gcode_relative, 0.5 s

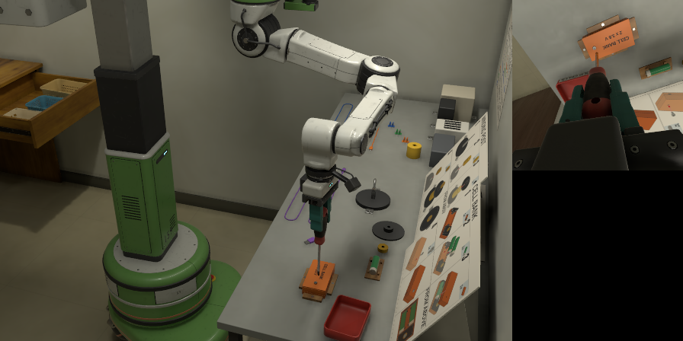R 604 -416 219, 4 -1 -100, 25 97 0, 31. Base. Camera 774 -1530 1008, -24 83 -50, 96 28 -1

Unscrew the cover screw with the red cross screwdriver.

G91 G1 X-3.8 Y-3.1 Z-20.3 A0.0 B0.5 C0.0 S21.7
